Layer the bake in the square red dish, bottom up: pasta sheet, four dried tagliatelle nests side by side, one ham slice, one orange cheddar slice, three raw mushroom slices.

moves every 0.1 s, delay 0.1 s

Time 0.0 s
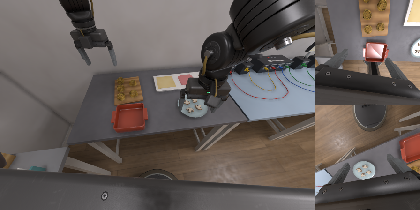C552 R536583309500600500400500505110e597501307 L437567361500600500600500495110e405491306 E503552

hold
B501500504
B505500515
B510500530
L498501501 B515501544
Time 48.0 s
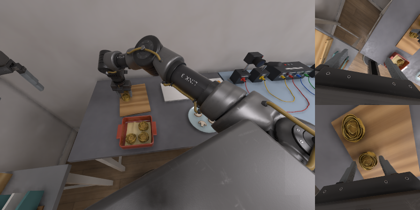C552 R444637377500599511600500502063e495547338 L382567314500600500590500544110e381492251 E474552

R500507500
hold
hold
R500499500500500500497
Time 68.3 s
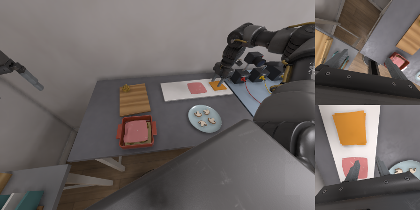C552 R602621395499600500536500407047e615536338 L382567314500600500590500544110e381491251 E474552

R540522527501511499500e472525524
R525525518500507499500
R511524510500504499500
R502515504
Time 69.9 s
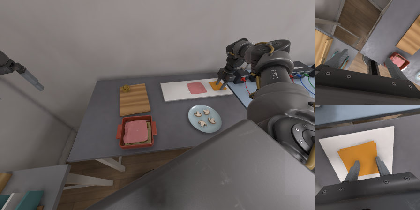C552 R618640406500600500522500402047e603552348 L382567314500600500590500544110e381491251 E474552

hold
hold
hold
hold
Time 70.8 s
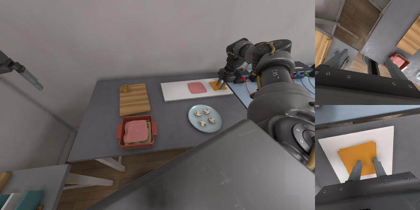C552 R618640405500600500522500402034e604552347 L382567314500600500590500544110e381491251 E474552

R500502498
R501502498500500500492
hold
R501502499500500501492
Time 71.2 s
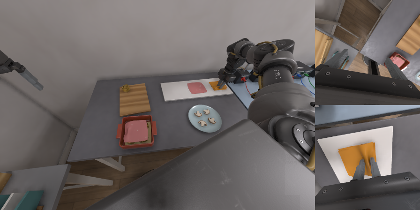C552 R618640405500600500522500402017e606552347 L382567314500600500590500544110e381491251 E474552

R501502498
R501502498500500500495
R501502498500500500495
R501502498
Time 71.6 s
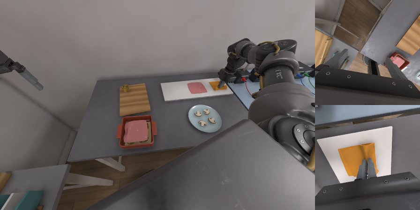C552 R618640404500600501522501402004e606552346 L382567314500600500590500544110e381491251 E474552

hold
hold
R500502499499500500490
hold
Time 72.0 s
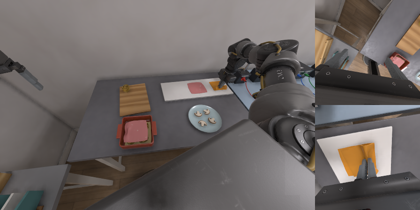C552 R618640404499600501522501402004e607551345 L382567314500600500590500544110e381491251 E474552

hold
R501493498
R500481498
R500463499
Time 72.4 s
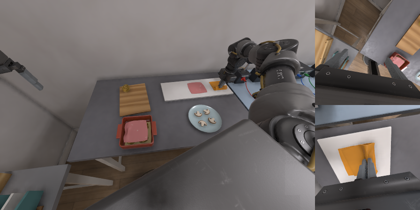C552 R618638404499600500522500402004e607551345 L382567314500600500590500544110e381491251 E474552

R496450498
R486446492
R473453484e517472484
R461467478500501500500e520475481
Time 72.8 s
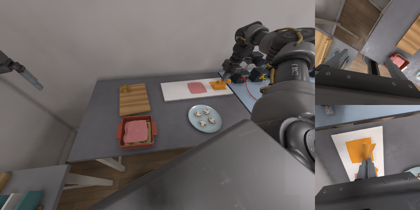C552 R615620402499600501522501402004e610542343 L382567314500600500590500544110e381491251 E474552

R453481474e517482483
R448493471499502500500e512491488
R446498470e507496493
R445500470e502498498
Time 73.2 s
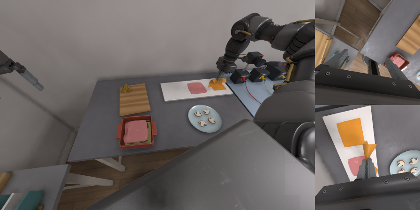C552 R597613392500600501520501402004e617535336 L382567314500600500590500544110e381492251 E474552

R445501470499501501500e497498502
R445501470499502501500e493496505
R445501469e488493508
R445501470499501501500e483486510
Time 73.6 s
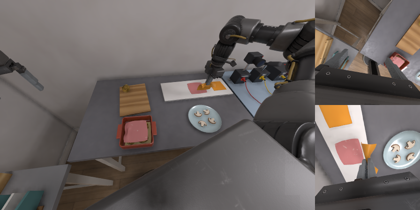C552 R576613380500600501518501402004e616534336 L382567314500600500590500544110e381491251 E474552

R445501470499501501500e477484513
R445501470499502501500e472487516
R445501470e470489517
R445501470e463490519
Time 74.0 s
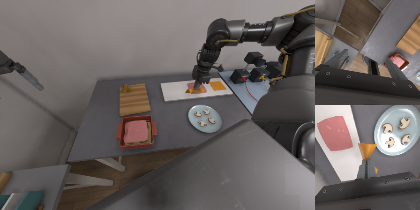C552 R555613369500600501517501401004e608528341 L382567314500600500590500544110e381491251 E474552

R445501469499501500500e460487519
R445501469499502500500
R445501469
R445501470499502501500
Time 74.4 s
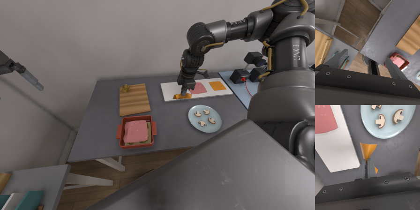C552 R533613357501600501515501401004e592523348 L382567314500600500590500544110e381491251 E474552

R446501470e446490512
R446501470499501501500
R446500470499501500500
R446500470499502500500
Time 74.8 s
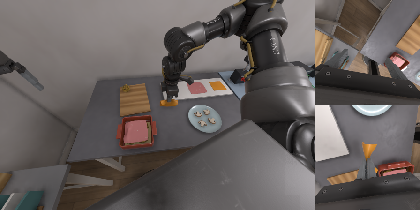C552 R512613346500600501513501401004e571520353 L382567314500600500590500544110e381491251 E474552

R446500470
R446500470500501501500e440496496
R447500471500501501500e440496491
R448500472500502501500
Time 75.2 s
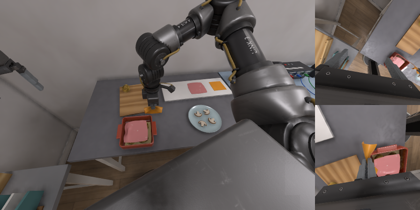C552 R491613334500600501512501401004e546519353 L382567314500600500590500544110e381491251 E474552

R450501472
R460500478
R473500485500501500500
R486499492
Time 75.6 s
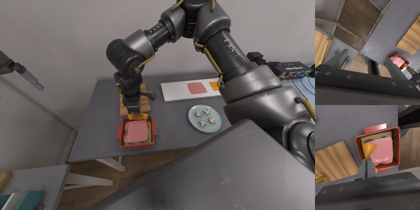C552 R473614324500600500510500401004e525519349 L382567314500600500590500544110e381491251 E474552

R496500497
hold
hold
hold
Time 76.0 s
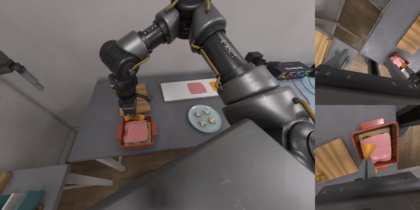C552 R471613323500600500509501400004e521519347 L382567314500600500590500544110e381491251 E474552

hold
hold
hold
hold
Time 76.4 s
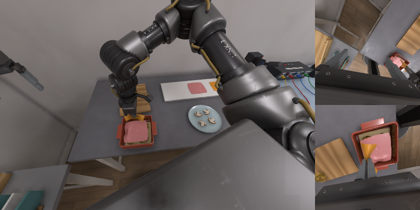C552 R471614323500600501510501400004e521519347 L382567314500600500590500544110e381491251 E474552

hold
hold
hold
hold
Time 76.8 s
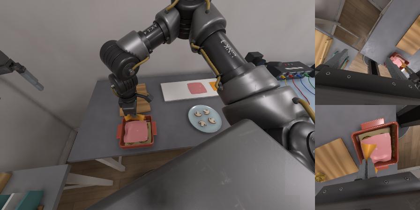C552 R471614323500600501510501400004e521519347 L382567314500600500590500544110e381491251 E474552

hold
hold
hold
hold
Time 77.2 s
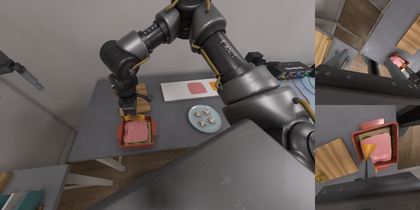C552 R471614323500600501510501400004e521519347 L382567314500600500590500544110e381491251 E474552

hold
hold
hold
R500501500
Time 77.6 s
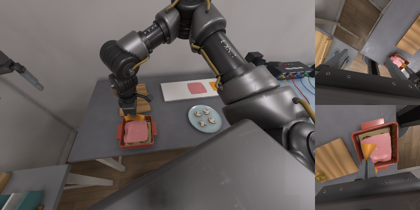C552 R471614323500600501510501400004e521519347 L382567314500600500590500544110e381491251 E474552

R500507500
R500515499
R501524494e492515502
R502528489
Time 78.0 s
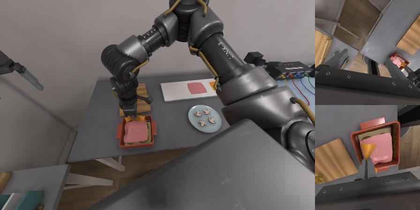C552 R471617322500600500509500400004e520521348 L382567314500600500590500544110e381491251 E474552

R503525480
R503519473
R502513473
R502509479499500500500
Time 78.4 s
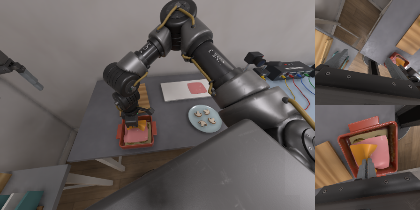C552 R472626314500600501509501400004e515528347 L382567314500600500590500544110e381491251 E474552

R501505488
R501502496499500500540
hold
hold
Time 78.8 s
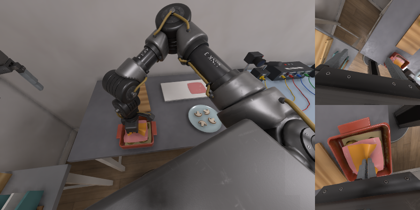C552 R472628310500600500510500400004e512530347 L382567314500600500590500544110e381491251 E474552

hold
hold
hold
R500500500
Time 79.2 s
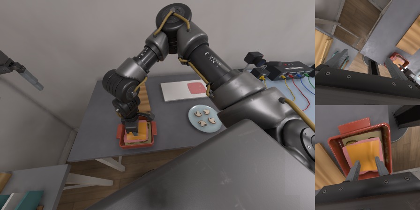C552 R472628310500600500510500400044e512530347 L382567314500600500590500544110e381491251 E474552

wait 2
R504493500500501500500
R511486502500503500503
R527482506500506499500
R543484509500510498500e536483511
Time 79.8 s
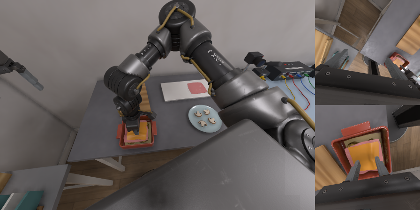C552 R475625311500600500507500400046e514528347 L382567314500600500590500544110e381491251 E474552

R554489511499513498500e545486513
R557494511499514498500
R558498511499514498500
R557499513499513498500
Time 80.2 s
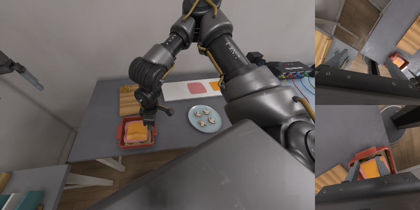C552 R495621315502600499490499401047e530523352 L382567314500600500590500544110e381491251 E474552

R551500520499513498500
R547500527499514498500
R548500530499514498500e567502499
R550500529500513497500
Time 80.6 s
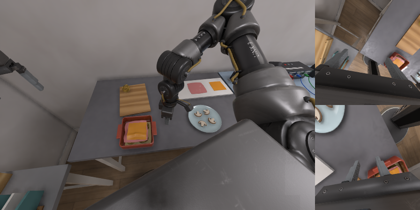C552 R516621324504600497471498404047e555524356 L382567314500600500590500544110e381491251 E474552

R545500522500511498500
R537500515500509498500
R532500511500507499500
R530499510500507499500
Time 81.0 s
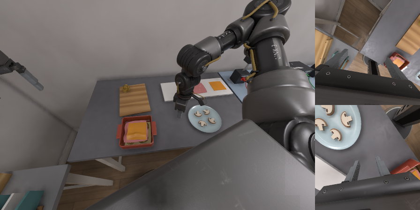C552 R532621332505600496458498409047e578526354 L382567314500600500590500544110e381491251 E474552

R531499508500507499500
R533500506500507498500
R534500505500506498500
R533500505500506499500e535504482
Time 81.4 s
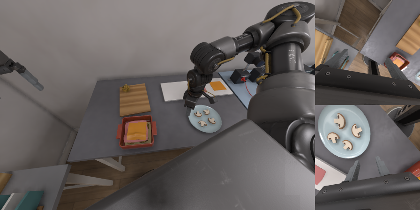C552 R545621335506600495449499414047e594529349 L382567314500600500590500544110e381491251 E474552

R532500502500507499500e535505481
R531500500500507499500
R531500499499507499500
R533501498499507499500
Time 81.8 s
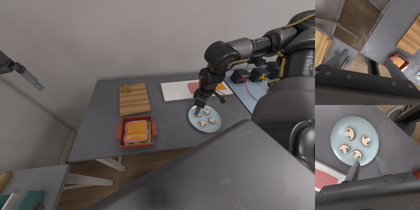C552 R558621336507600494441499419047e609531342 L382567314500600500590500544110e381491251 E474552

R540504494500509498500
R546508490500511498500e539514465
R544519492500511498500e535517467
R538529497500510498500e526522474
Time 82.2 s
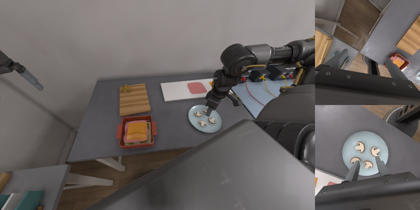C552 R574623333507599492431499427047e624538330 L382567314500600500590500544110e381491251 E474552

R526532500499507498500
R513526502
R503515501
R499505500501500500500
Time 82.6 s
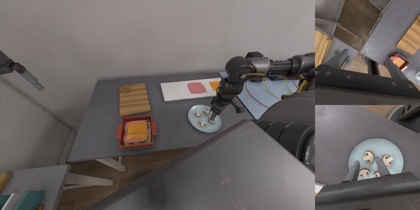C552 R583635333508599490426499433047e631546323 L382567314500600500590500544110e381491251 E474552

hold
R500499500
hold
R500502501
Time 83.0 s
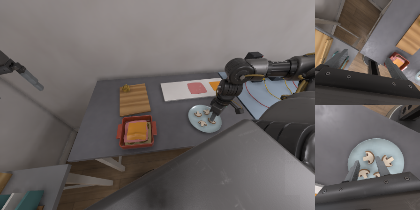C552 R583635333508599491426500433047e631546323 L382567314500600500590500544110e381491251 E474552

R499506500
R499511499500499500500e498505503
R499515499e498507504
R500516500e499509503
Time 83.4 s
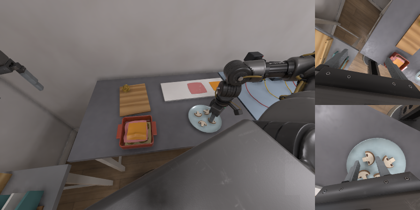C552 R583638333508599491426500433047e631547324 L382567314500600500590500544110e381491251 E474552

R500512500e497505503
R500508500e498504502
Re498502501
hold
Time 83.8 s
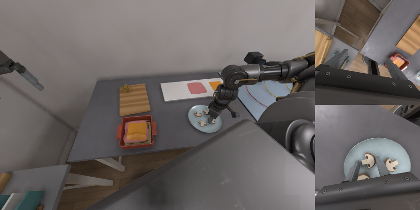C552 R583643333508599491426500433047e629549325 L382567314500600500590500544110e381491251 E474552

hold
R500500500500500500497
R500500500500500500496
hold
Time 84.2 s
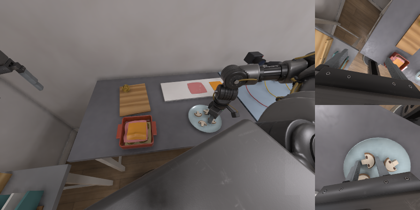C552 R582642333508599491426500432043e630549325 L382567314500600500590500544110e381491251 E474552

R500500499500500500497
hold
R500500500500500500497
hold
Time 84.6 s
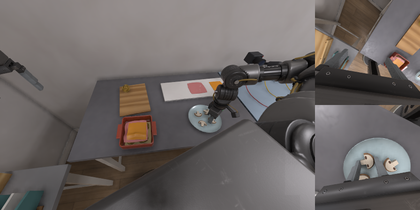C552 R583643333508599491426500432037e630549325 L382567314500600500590500544110e381491251 E474552

R500500500500500500497
hold
hold
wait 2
R500490500
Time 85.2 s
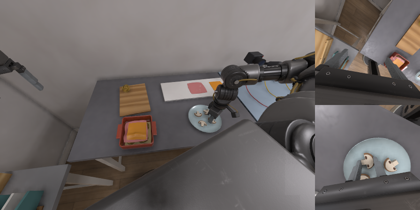C552 R583643333508599491426500432034e630549325 L382567314500600500590500544110e381491251 E474552

R498479500
R489465499500499500500
R478458498500497500500e488473513
R464462501500496500500
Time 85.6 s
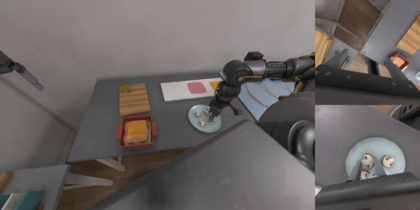C552 R581635333508599491426500432034e630548324 L382567314500600500590500544110e381491251 E474552

R453475504500495499500
R453489504499495499500
R461497503499496500500
R467500502499497501500
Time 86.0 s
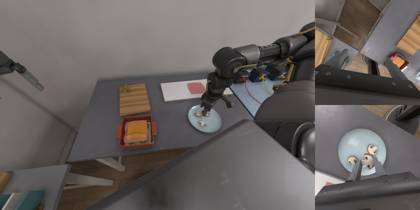C552 R565625334510599492431501428034e615534338 L382567314500600500590500544110e381491251 E474552

R469501501500497501500
R468500499500497501500
R467501497500497500500e460489518
R466501495500497500500
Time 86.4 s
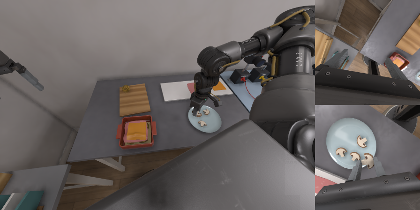C552 R552625334509599492434500425034e600530346 L382567314500600500590500544110e380491251 E474552

R467501495500497500500
R469500493500497501500
R470501491500497501500
R470501489500497501500
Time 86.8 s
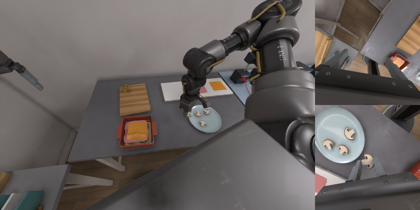C552 R540625332510599493437500422034e584526352 L382567314500600500590500544110e381491251 E474552

R468501489500497500500
R460501487500496500500
R451501484500495500500e437495505
R444502485500494500500e432496501
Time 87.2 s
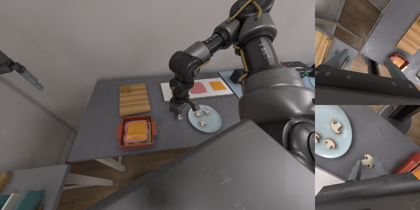C552 R526625328510599493441500419034e566526356 L382567314500600500590500544110e381491251 E474552

R440502488500494500500e433498497
R439502491499494501500e440501493
R439501493500494501500
R440502493500494501500
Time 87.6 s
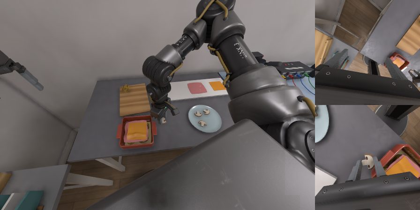C552 R503626323511599494448500415034e540525355 L382567314500600500590500544110e381491251 E474552

R440502492500494500500
R440502492500494500500
R443502492500494501500e453502479
R454501494500495501500
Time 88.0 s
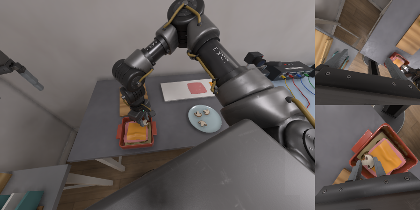C552 R479627320512599494455500411034e518527349 L382567314500600500590500544110e381491251 E474552

R469500496501496501500
R484500498
hold
hold
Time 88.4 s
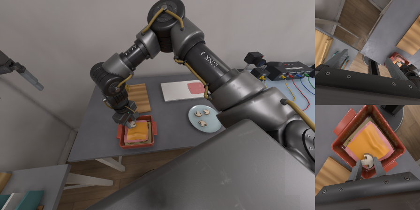C552 R465627318511599495460500408034e507527343 L382567314500600500590500544110e381491251 E474552

hold
hold
R500507501
R500514501
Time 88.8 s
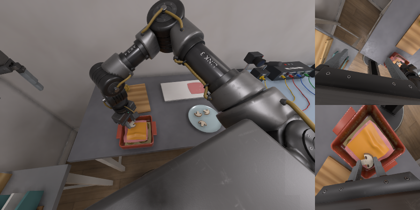C552 R465627318511599496460500408034e506527343 L382567314500600500590500544110e381491251 E474552

R500517501
R500514501
R500508500
R500503499499500500511
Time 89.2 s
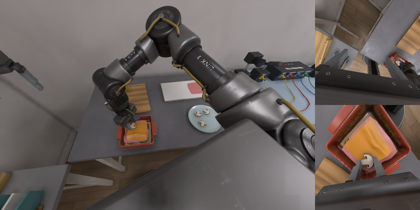C552 R465633318511599495460500408034e505532343 L382567314500600500590500544110e381491251 E474552

hold
hold
hold
hold
hold
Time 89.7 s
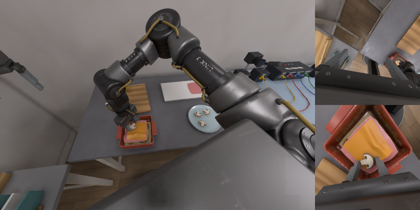C552 R465634318511599495460499408045e505533344 L382567314500600500590500544110e381491251 E474552

R502491500
R507483502
R522477506501498501500
R539478511501496501500e537477513
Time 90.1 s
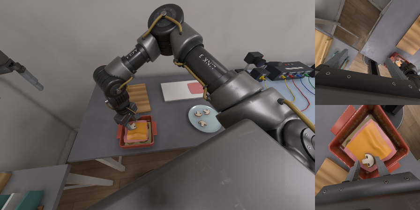C552 R467630319511599495460499408045e507530344 L382567314500600500590500544110e381491251 E474552

R551483514501494502500e548480517
R556491515500494502500e553487518
R558496515500494501500e555493517
R557499515500494501500e556496514
